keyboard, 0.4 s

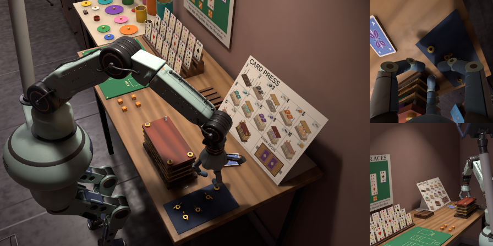R 92 1007 745, -1 100 1, -66 0 -75, 28, tips 0 -22 132, 19 11 133, -19 11 133. Base. Camera 1079, 0 71 71, 100 0 0

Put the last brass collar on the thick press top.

> d18 f28 s1 e2 x1
